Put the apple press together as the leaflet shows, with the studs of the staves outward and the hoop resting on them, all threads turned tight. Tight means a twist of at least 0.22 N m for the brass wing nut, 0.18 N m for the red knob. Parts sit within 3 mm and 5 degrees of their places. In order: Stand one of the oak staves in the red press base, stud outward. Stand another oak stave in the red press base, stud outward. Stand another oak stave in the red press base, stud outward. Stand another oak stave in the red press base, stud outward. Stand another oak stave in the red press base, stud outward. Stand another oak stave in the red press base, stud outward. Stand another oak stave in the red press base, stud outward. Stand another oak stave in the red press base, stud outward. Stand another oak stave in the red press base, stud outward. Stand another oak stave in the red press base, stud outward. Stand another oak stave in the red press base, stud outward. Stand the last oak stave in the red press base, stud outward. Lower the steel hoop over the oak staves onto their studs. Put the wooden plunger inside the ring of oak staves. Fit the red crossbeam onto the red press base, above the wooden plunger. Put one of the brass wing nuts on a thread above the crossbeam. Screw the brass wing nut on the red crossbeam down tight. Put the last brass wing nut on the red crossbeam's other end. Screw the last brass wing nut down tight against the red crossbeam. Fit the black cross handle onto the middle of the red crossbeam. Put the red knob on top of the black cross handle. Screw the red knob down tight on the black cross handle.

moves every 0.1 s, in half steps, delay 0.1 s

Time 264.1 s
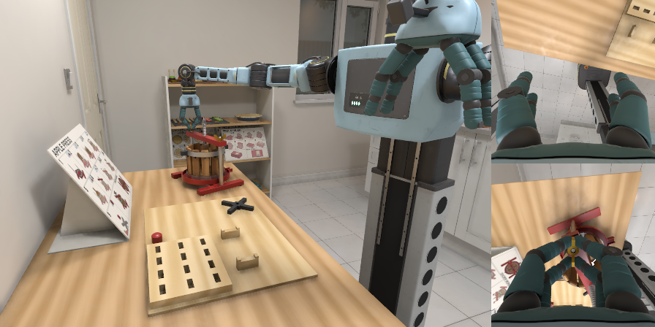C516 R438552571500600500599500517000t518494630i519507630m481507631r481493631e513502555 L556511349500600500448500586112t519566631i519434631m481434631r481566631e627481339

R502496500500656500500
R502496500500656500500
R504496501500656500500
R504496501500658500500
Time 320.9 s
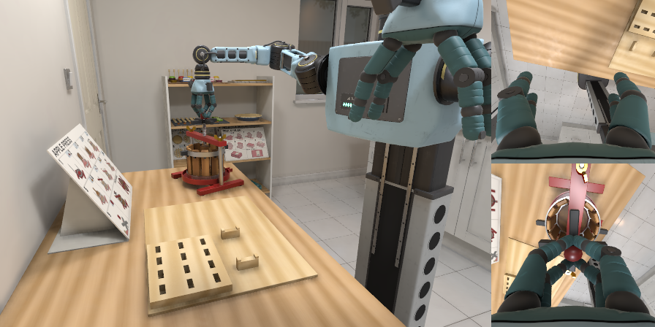C516 R456537547500600500579500561000t519495631i519506631m481506631r481494630e532483555 L545511334500600500448500586112t519566631i519434631m481434631r481566631e616481324

R502496500498654500500
R502496500498652500500
R502498500498652500500
R502498500500652500500e495492497
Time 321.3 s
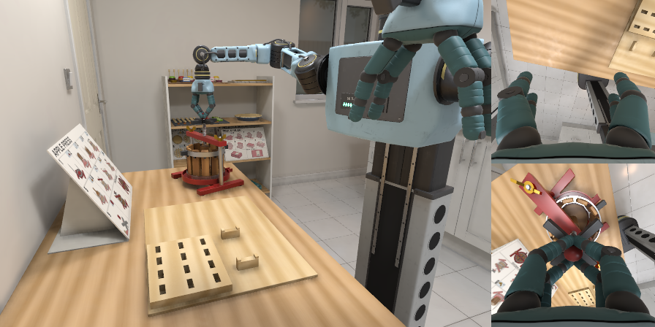C516 R456537547500600500599500483000t519495631i519506631m481506631r481494630e532481555 L545511334500600500448500586112t519566631i519434631m481434631r481566631e616481324

R502496500500654500500
R502496500500654500500
R502498500500654500500
R502498500500652500500e499488496
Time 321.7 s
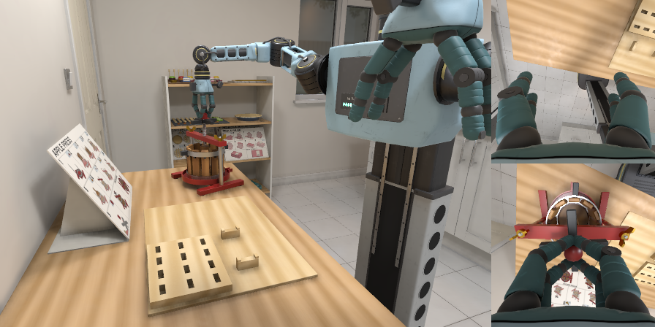C516 R456537547500600500562500422000t519495631i519506631m481506631r481495630e532479554 L545511334500600500448500586112t519566631i519434631m481434631r481566631e616481324

R502496500500652500500
R502498500500652502500
R502498500500654502500
R502498500500654502500e499484494
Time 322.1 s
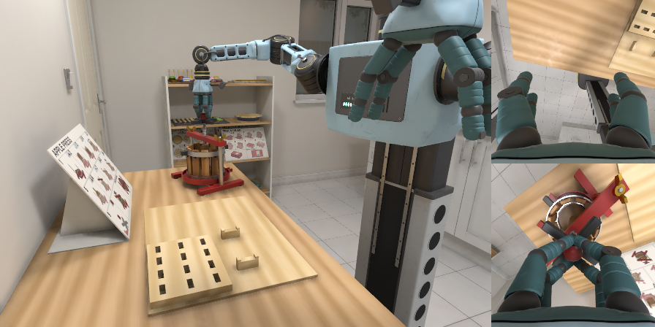C516 R456537547500600500474501403000t519495631i519506631m481506631r481495630e532477553 L545511334500600500448500586112t519566631i519434631m481434631r481566631e616481324

R502496500498646500500r500516491
R502496500498606500500t499507496i500488494m500488494r500510494
R502496500498562500500t499497499i500500498m500500498r500499499
Rt499490500i500508500m500508500r500491500
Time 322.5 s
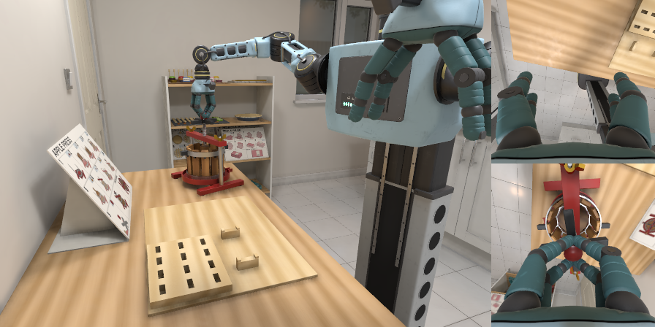C516 R456537547500600500414500449000t519495631i519506631m481506631r481494630e532474552 L545511334500600500448500586112t519566631i519434631m481434631r481566631e616481324

Ri500509501m500509501r500490501
Rt500492501i500510501m500509501r500490501
Ri500507501m500505501r500493501
Rt500499500i500503500m500502500r500498500
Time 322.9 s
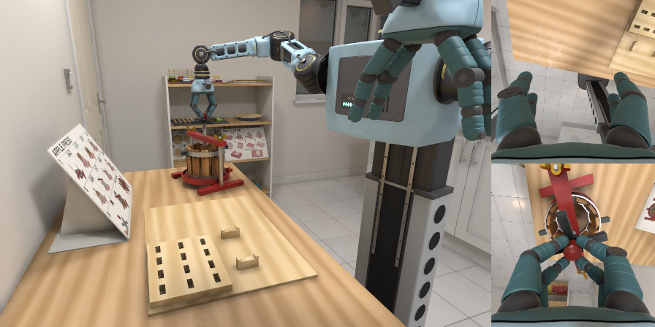C516 R456537547500600500409500459012t518486631i519513631m481514631r481485631e532474552 L545511334500600500448500586112t519566631i519434631m481434631r481566631e616481324

R502500500r500501500
Ri500499500
hold
hold
R502498500500454500500
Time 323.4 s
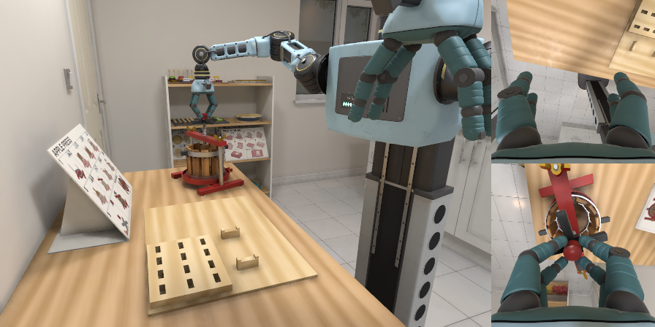C516 R456537547500600500409500459015t518484631i519516631m481516631r481484631e532474552 L545511334500600500448500586112t519566631i519434631m481434631r481566631e616481324

R502498500502408500500
R502498500502370500500
R504498501502356500500e501520508
R504498499500350500500
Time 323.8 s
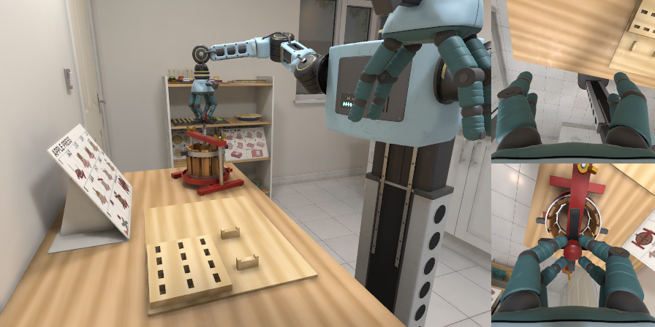C516 R456537547500600500437501422015t518485631i519516631m481516631r481484631e532475553 L545511334500600500448500586112t519566631i519434631m481434631r481566631e616481324

R504498499500348500500
R504500499500346500500
R502500500500346500500
R502498500502346500500e499516504
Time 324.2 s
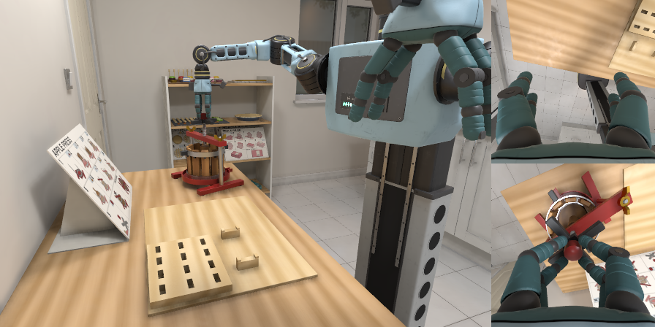C516 R456537547500600500514500401015t518485631i519516631m481516631r481484631e532478554 L545511334500600500448500586112t519566631i519434631m481434631r481566631e616481324

R502498500502348500500
R502498500502348500500
R502498500500348500500
R504498499500346500500e499514504
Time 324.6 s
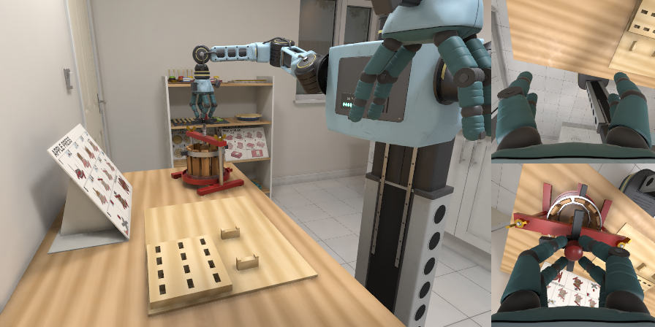C516 R456537547500600501583500444015t518485631i519516631m481516631r481484631e532480554 L545511334500600500448500586112t519566631i519434631m481434631r481566631e616481324

R504498499500346500500
R504498499500346500500
R502498500500348500500
R502500500500348500500e503514504
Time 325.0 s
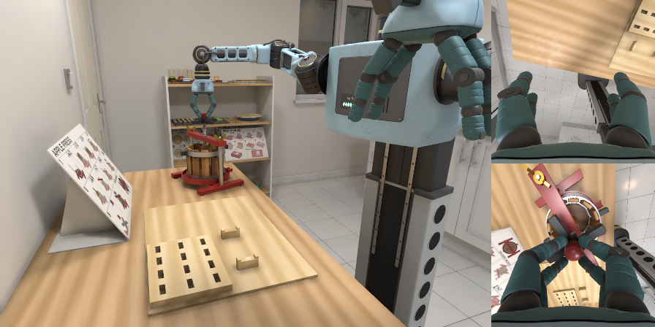C516 R456537547500600500597500524015t518485631i519516631m481516631r481484631e532482555 L545511334500600500448500586112t519566631i519434631m481434631r481566631e616481324

R502498500500348500500
R502498500500346502500
R504498499502346502500
R504498499500346500500
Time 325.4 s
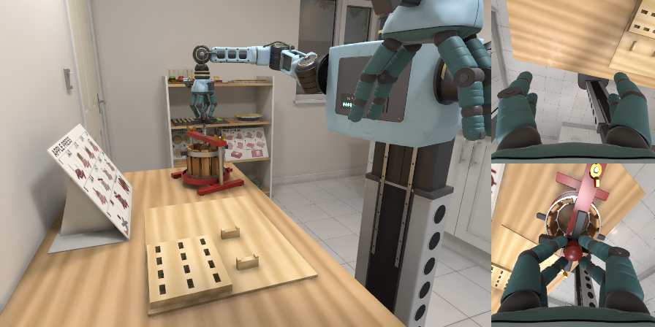C516 R456537547500600500548500588015t518485631i519516631m481516631r481484631e532483555 L545511334500600500448500586112t519566631i519434631m481434631r481566631e616481324

R504498499502348500500e498512502
R502498500500348500500
R502500500500348500500
R502500500500346500500
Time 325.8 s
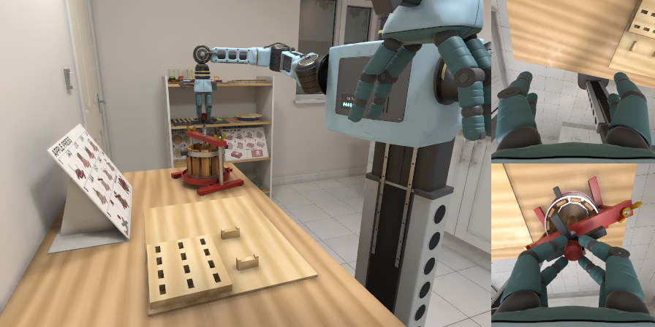C516 R456537547499600500468500595015t518485631i519516631m481516631r481484631e532485556 L545511334500600500448500586112t519566631i519434631m481434631r481566631e616481324

R502498500500354500500t500504500i500495500m500495500r500504500
R502498500500394500500
R502498502500448500500t500504500i500495500r500504500
R504498501500522500500t500505500i500495500m500495500r500505500e498504500
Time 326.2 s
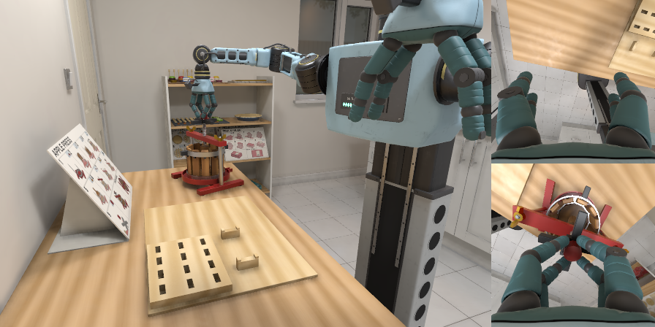C516 R456537547499600500413500550008t518488631i519512631m481512631r481487631e532485556 L545511334500600500448500586112t519566631i519434631m481434631r481566631e616481324

R504500501500584500500i500495500m500495500r500505500
R504500499500624500500t500501500i500495500m500495500r500505500
R502500500500644500500t500501499i500499499m500498499r500501499
R502498500500650500500t500507497i500492496m500491496r500508496e498494498
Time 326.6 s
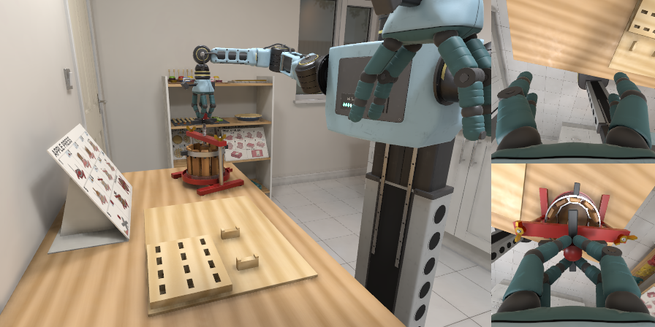C516 R456537547500600500440500580001t518490631i519507631m481509631r481492631e532485556 L545511334500600500448500586112t519566631i519434631m481434631r481566631e616481324

R502498500500652502500t500512495i500485492m500485492r500514492
R502498500500652502500t500514494i500482491m500481490r500518491
R502496500500652502500
R502494498500654502500t500509496e500492498
